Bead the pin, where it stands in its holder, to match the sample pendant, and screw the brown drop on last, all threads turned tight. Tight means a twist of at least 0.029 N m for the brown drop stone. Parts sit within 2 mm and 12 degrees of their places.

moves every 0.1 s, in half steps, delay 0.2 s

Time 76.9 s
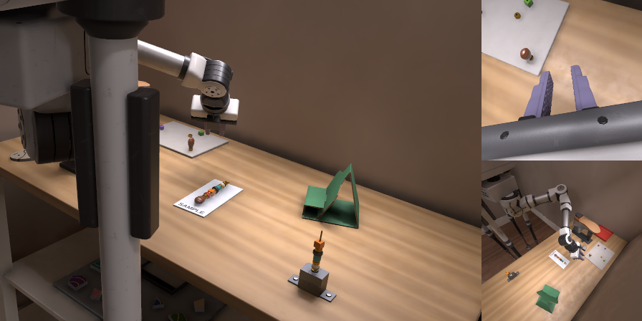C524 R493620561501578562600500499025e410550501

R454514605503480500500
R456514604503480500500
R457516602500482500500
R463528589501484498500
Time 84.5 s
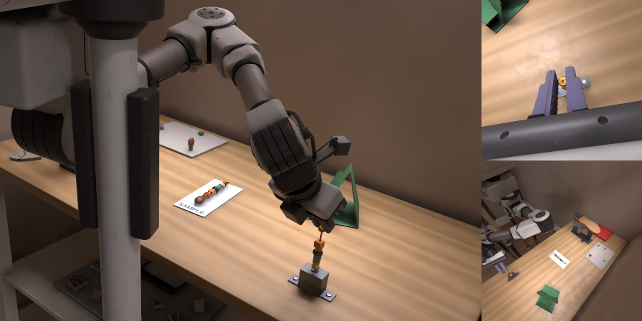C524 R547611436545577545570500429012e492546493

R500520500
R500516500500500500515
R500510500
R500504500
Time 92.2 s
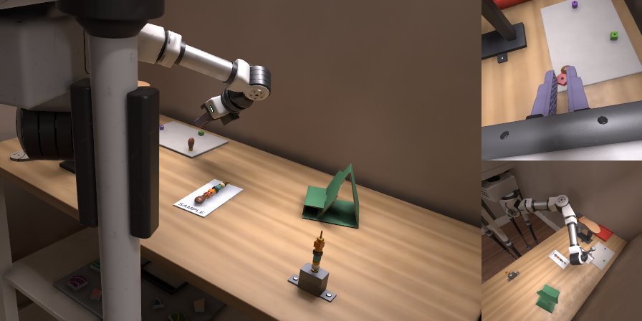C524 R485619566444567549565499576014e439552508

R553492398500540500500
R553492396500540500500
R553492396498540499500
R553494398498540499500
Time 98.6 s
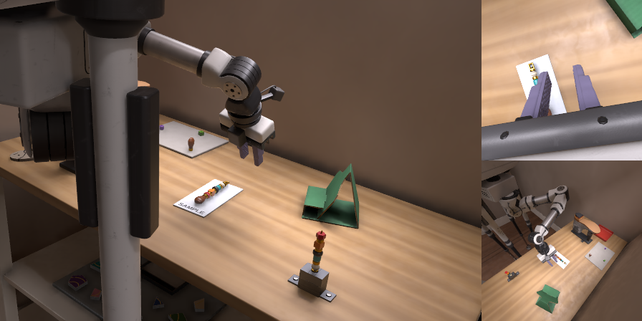C524 R515615510518590540580511440030e419546503

R443512601482498509500
R443514601482498509500
R443512601482498509500
R441512599482498509500
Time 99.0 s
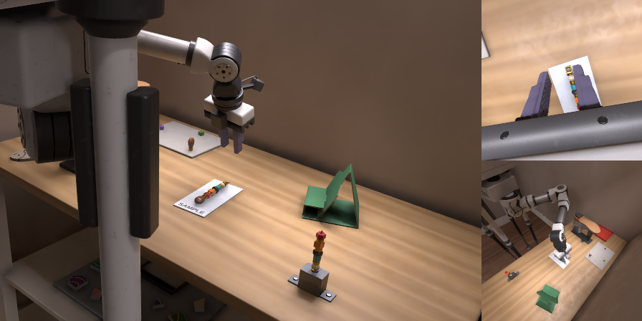C524 R504617530512595528580508440030e409549501

R442512598481498507500
R444512599482498509500
R444512599482498509500
R445514597482498509500
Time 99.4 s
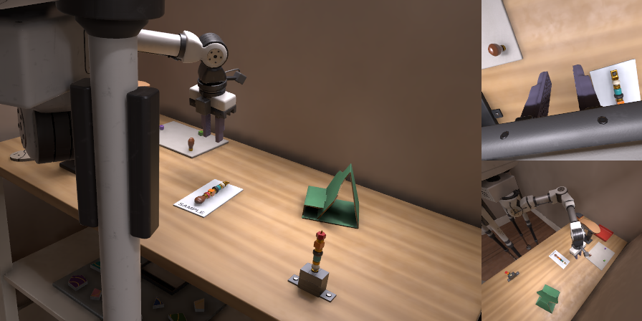C524 R492620550507599515580504440030e409553501

R449526587485498508500
R458538572489498507500
R474542544
R489536519499500502500
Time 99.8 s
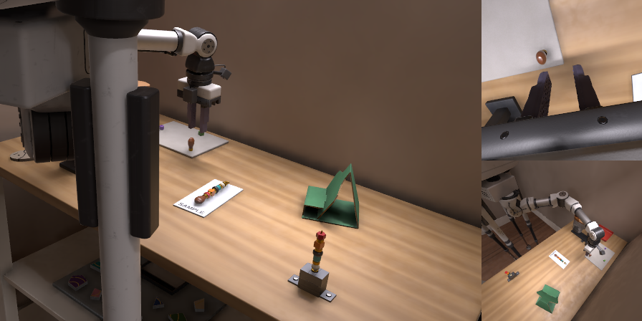C524 R482623569502600503581500441030e417558505

R499520504
hold
hold
R500500500
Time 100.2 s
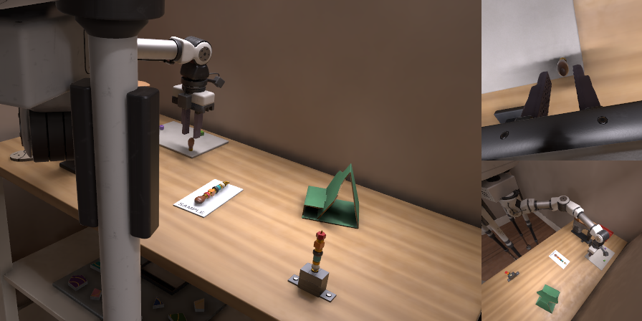C524 R478630575500600500581500441030e421562507

hold
R500506500500498500500
R501516498500494500500
R503528497500494500500
R503536497500496500500
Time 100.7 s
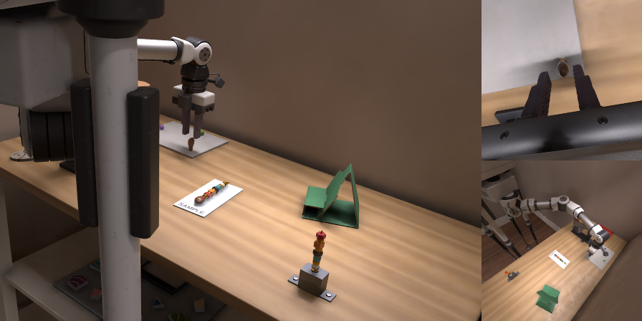C524 R478630575500600500581500441030e421562507

R501532498500498500470
R500520500
hold
hold
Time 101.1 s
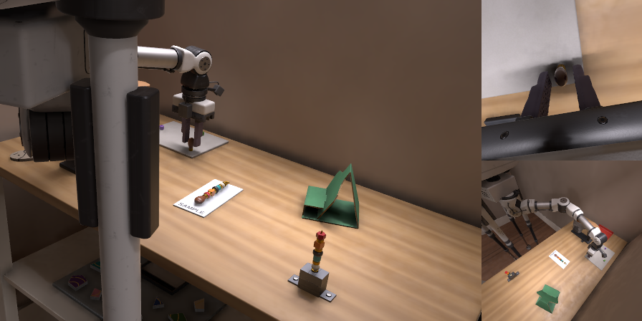C524 R479637574500600500583500444030e421565507

hold
hold
hold
hold
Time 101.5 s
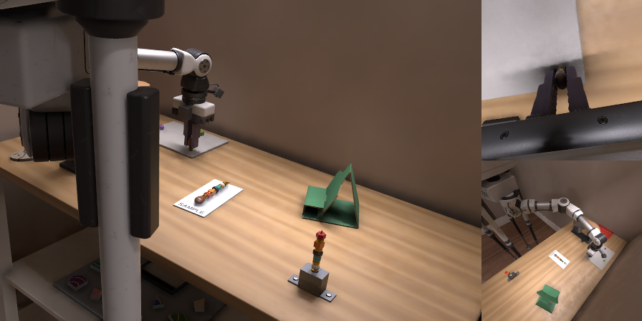C524 R479637574500600500583500444014e421566507

R500492500
R500482500
R499468502
R499456502500498500500
R500438500500494500500
R501420498500488500500
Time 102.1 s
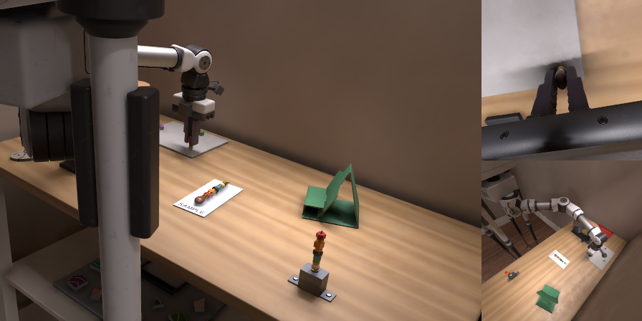C524 R479634574500600500583500444014e421564507

R501402498500484500500
R505396491500482500500
R517404467498482499500
R529422441498484499500
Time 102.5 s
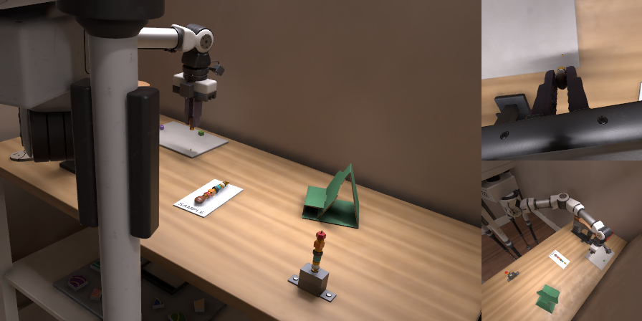C524 R479619574500600500587500450014e421556506

R540454417500484500500e477468486
R546480403500484500500e476482488
R549498397498484499500
R549500397498484499500
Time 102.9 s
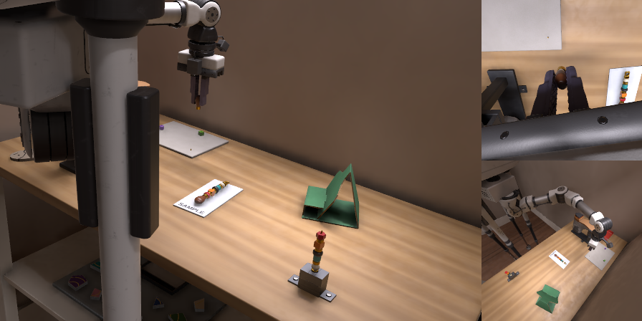C524 R484603564500600500592500461014e418547503

R550500396498484499500
R551500394498484499500
R550500396498484499500
R550500396498484499500
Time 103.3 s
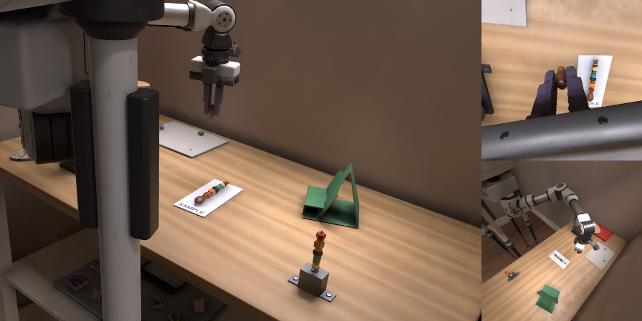C524 R493603544500600500596500471014e414544501

R550500396498484499500
R549500397498484499500
R550500399498482499500
R550500396499482502500
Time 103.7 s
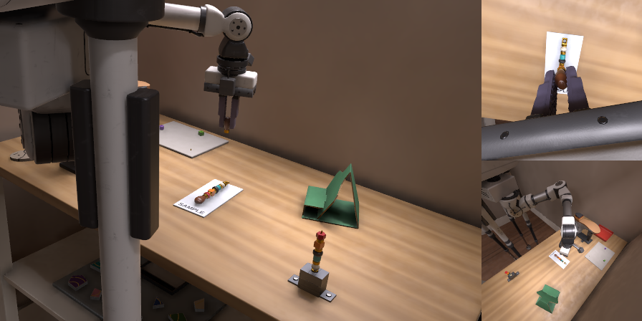C524 R503603523500600500598500482014e416540501

R550500396499484502500e546512517
R550500396498484499500e550518518
R549502397498484499500e554506513
R549500397498484499500
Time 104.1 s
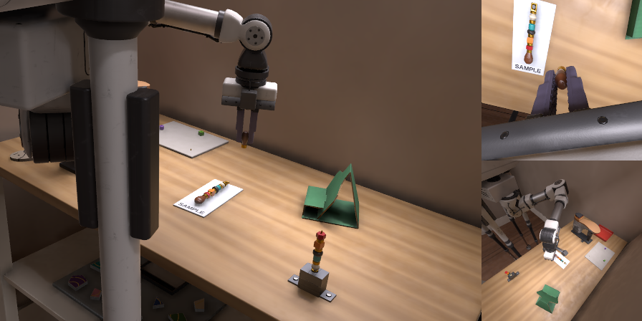C524 R513603502499600500600501494014e424537502

R550500396500484500500e570500509
R550498396498482499500e578514510
R550500396498484499500e584510505
R549500397498484499500e589492493
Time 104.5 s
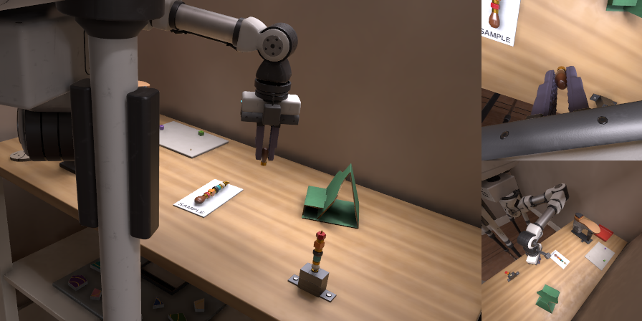C524 R523603482500600500600500505014e437537504

R548500395500484500500e594482487
R547500396500482500500
R547500399500484500500e599502481
R546500403498484499500e596520481
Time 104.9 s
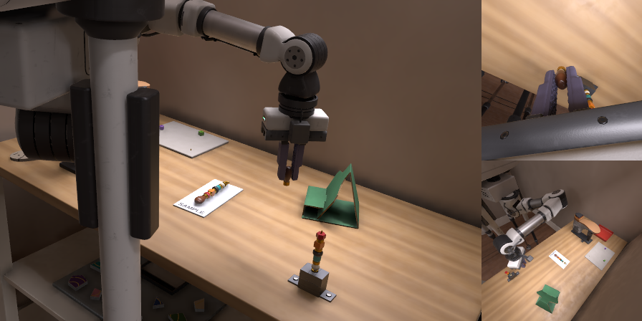C524 R533603461500600500599500517014e454537504

R542500415498484499500e585518479
R533500432498482499500
R520500454500484500500
R513498472500484500500
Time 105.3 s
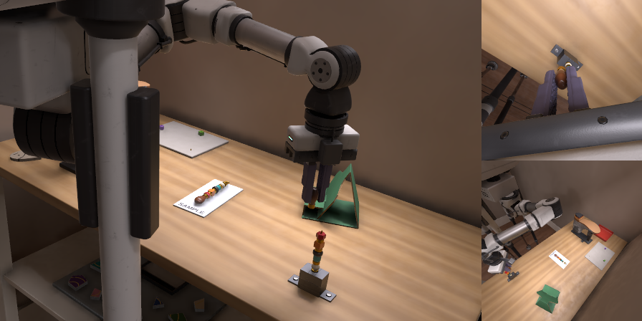C524 R542603442500600500596500528014e474538499

R507500488
hold
hold
hold
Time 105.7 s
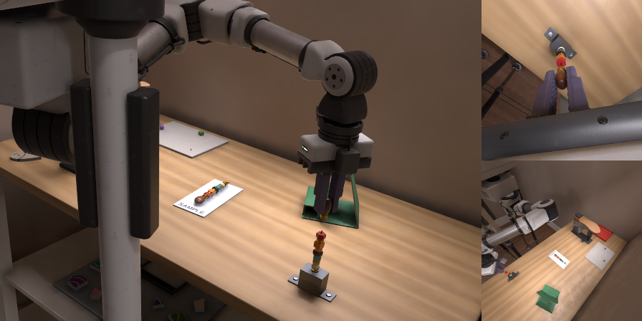C524 R545603435500600500593500537014e480537496

R498510499
R498520496
R498526496
R500524497
R500520497
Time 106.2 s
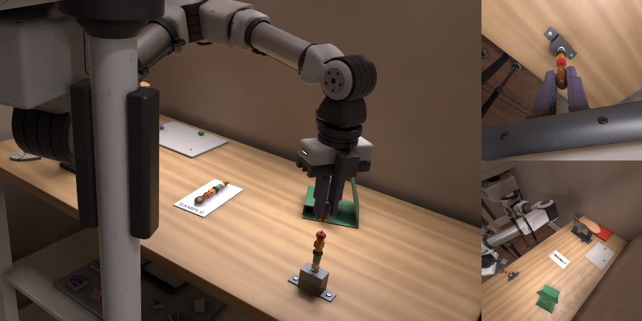C524 R545605435500600500593500537014e481537496

R500516500
R500512500
R500510500
hold
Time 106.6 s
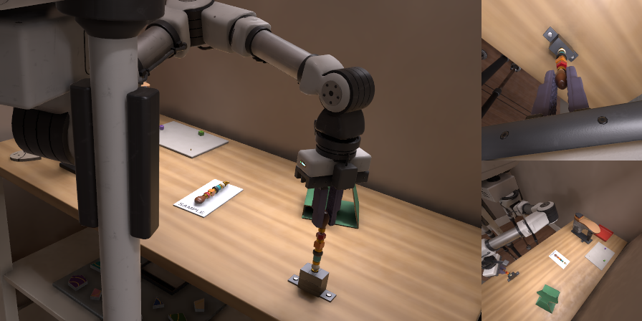C524 R545609434500600500593500537014e482539496

hold
R498506499500548500500
R498506499500598500500
R498506499500626500500e504542511
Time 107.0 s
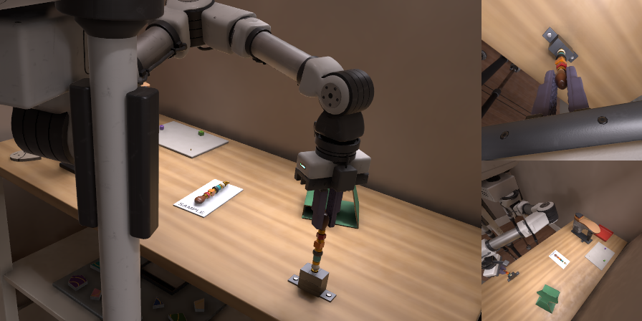C524 R545610434500600500593500537014e482539496

R499506502500628503500
R499506502500630503500
R499506502502630501500
R499506502502630501500e502532507
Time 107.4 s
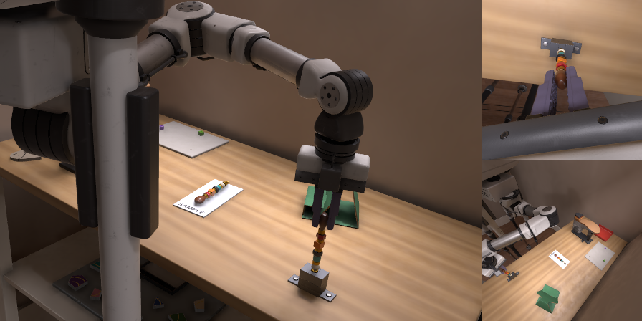C524 R545610434501600500594499465014e482545498

R499506502502630501500
R499506502502630501500
R499506502502630501500
R499506502502630501500e507530501
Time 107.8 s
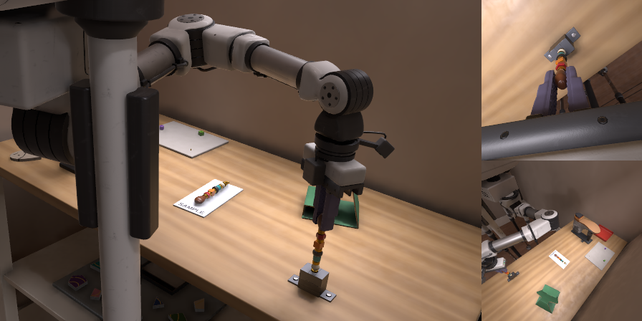C524 R545610434500600500532499405014e483551499

R499506502502630501500
R499506502502630501500
R499506502502630501500
R500506500502630501500e504526501
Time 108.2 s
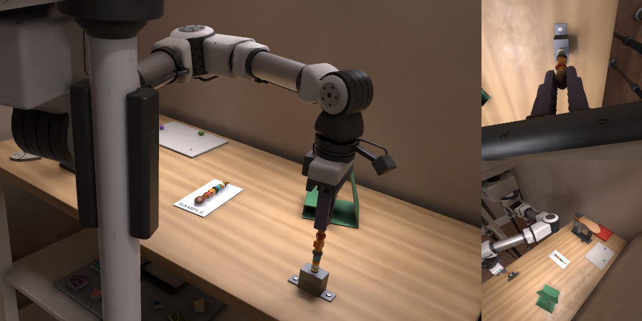C524 R545610434500600500447500415014e484556499

R502506501502630501500
R502506501502630501500
R502506501502630501500
R500506500502630501500e502520501
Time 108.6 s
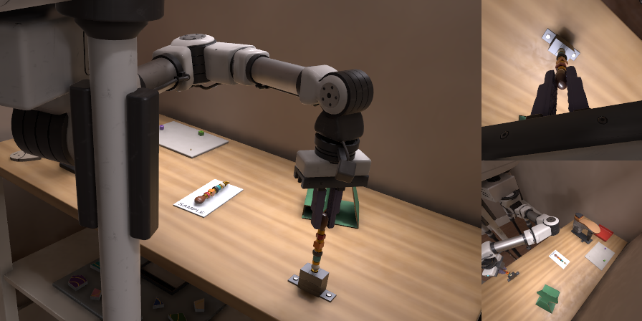C524 R545610434500600500401500488014e484560500

R500506500500630500500
R500506500500630500500
R500506500502630501500
R500506500502630501500
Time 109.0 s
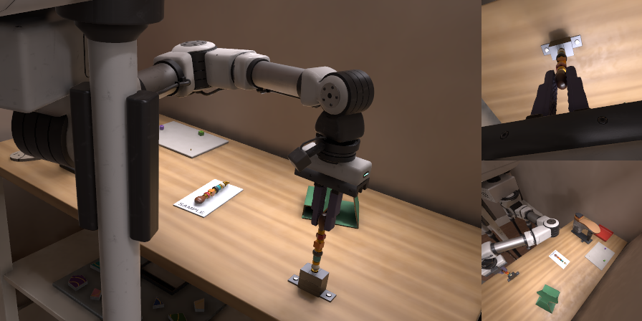C524 R545610434500600500428500569014e485563499

R500506500502630501500e503520500
R500506500500630500500
R500506500500622500500
R500506500500580500500
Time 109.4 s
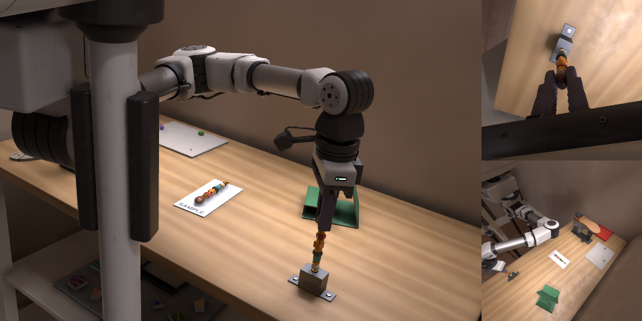C524 R545610434500600500508500600014e485565499

R500506500500534500500
hold
hold
R500506500500500500515
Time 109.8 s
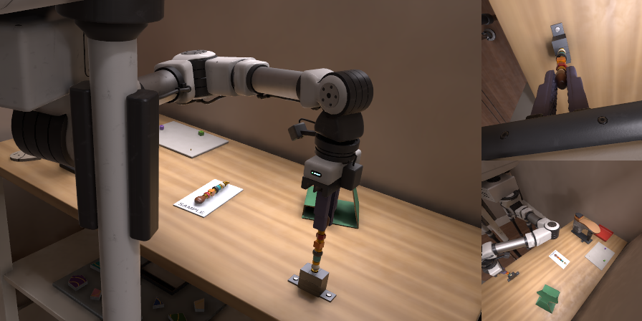C524 R545610434500600500560500580014e485567499

hold
hold
hold
R500500500500494500500
R500498500500454500500
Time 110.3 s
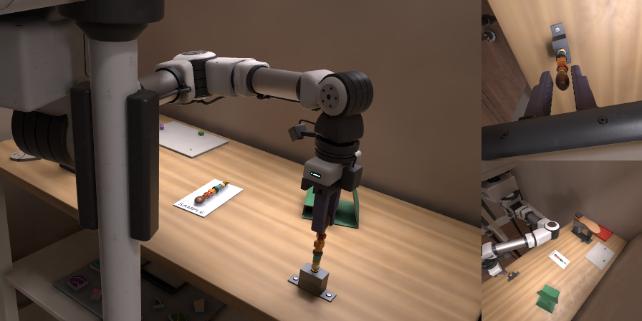C524 R545610434500600500561500580029e485567499

R500500500500410500500e502498501
R500500500500386500500
R500500500500380500500
R500500500498380499500
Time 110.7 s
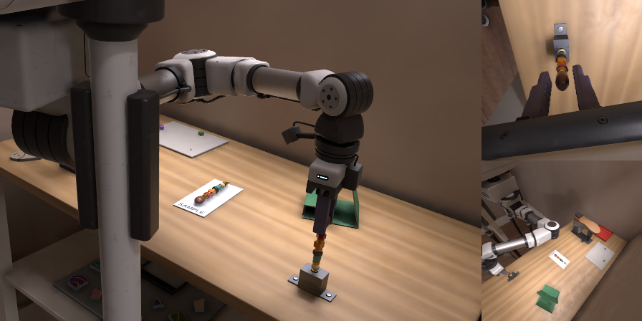C524 R545610434500600500535500594029e485567499

R500500500498378499500
R500500500498378499500
R500500500500378500500
R500500500498380499500
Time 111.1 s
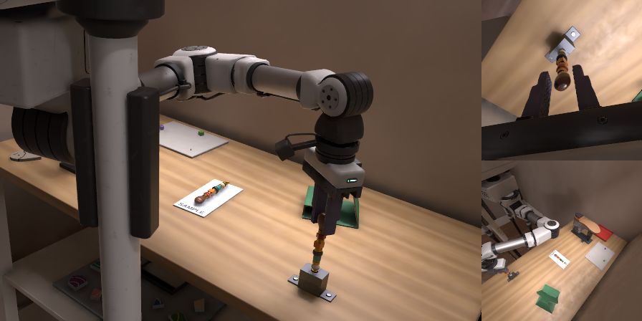C524 R545610434500600500455500589029e485565499

R500500500498380499500
R499500502498380499500
R499500502499378502500e496488502
R500500500497378500500
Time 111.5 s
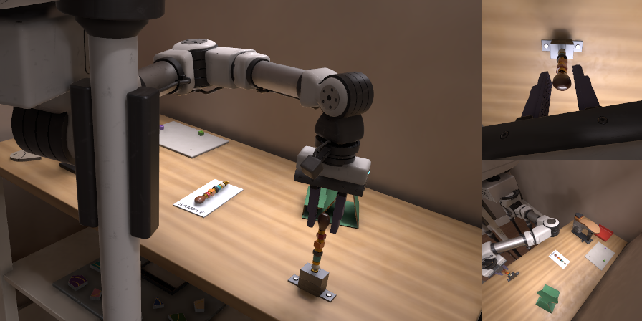C524 R545610434500600500403500526029e485561499

R503500500498380499500
R502500501500380500500
R500500500500380500500
R500500500498378499500e496482499
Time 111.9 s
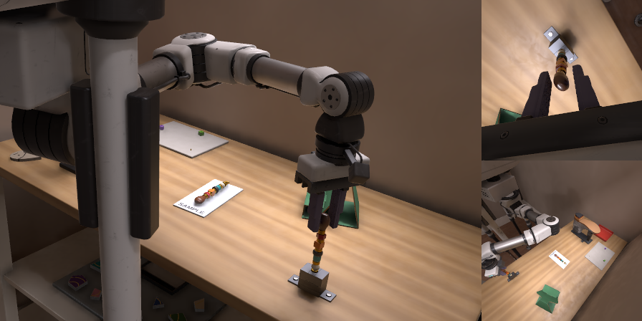C524 R545610434500600500416500446029e484558499

R500498500498378499500
R500500500498378499500
R500500500500380500500
R498500499500380500500e498484499
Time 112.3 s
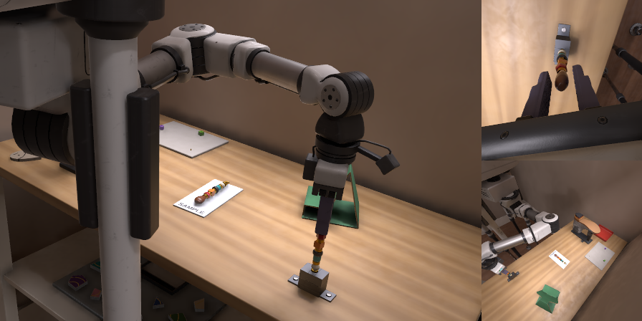C524 R545610434500600499484499401029e483554499

R500500500500380500500
R500500500498380499500
R500500500498380499500
R500500500498378499500
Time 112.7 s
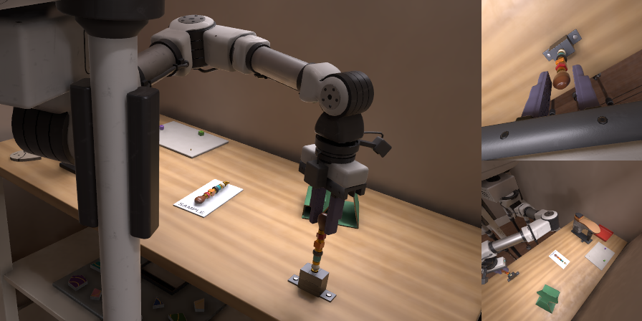C524 R545610434500600500562500421029e483550499

R500500500500378500500
R500500500500378500500
R500500500498388499471
R500500500498426499500
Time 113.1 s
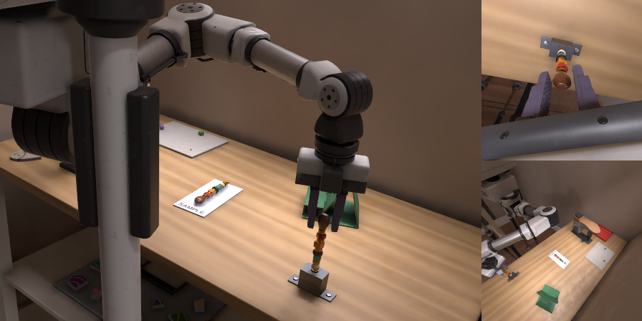C524 R545610434500600500600500493029e482544498

R500500500499468502500
hold
R502500501500500500500
hold
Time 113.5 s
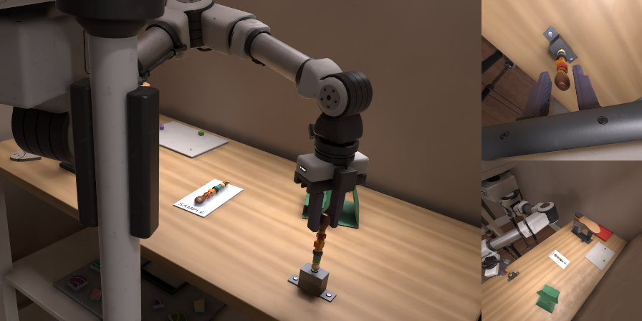C524 R545610434500600500589500545025e482540496

R499500502500508500500
R500500500500546500500
R500500500500590500500
R500500500502616501500e502532510
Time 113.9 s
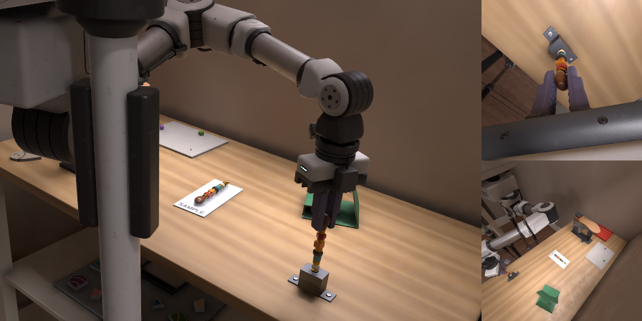C524 R545610434500600500590500544015e482540497

R500500500502620501500
R498500499502620501500
R498500499500620500500
R500500500500622500500e503532505
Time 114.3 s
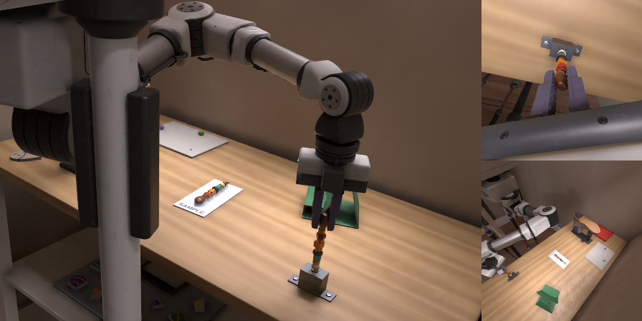C524 R545610435500600500597500476015e482545498

R500500500500622500500
R500500500500620500500
R500500500502620501500
R500500500502622501500e507524501
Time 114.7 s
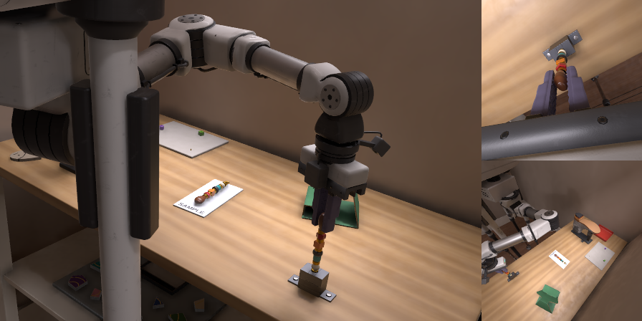C524 R545610435500600500548500412015e483551499

R500500500502622501500
R500500500500620500500
R500500500500620500500
R500500500500620500500e502520501
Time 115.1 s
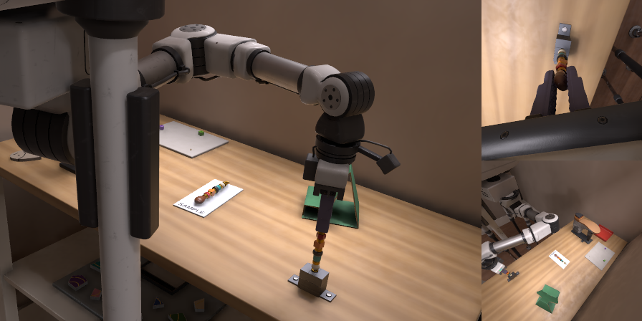C524 R545610434500600500467500406015e484555499

R500500500502622501500
R500500500502622501500
R500500500502622501500e506520499
R500500500500620500500
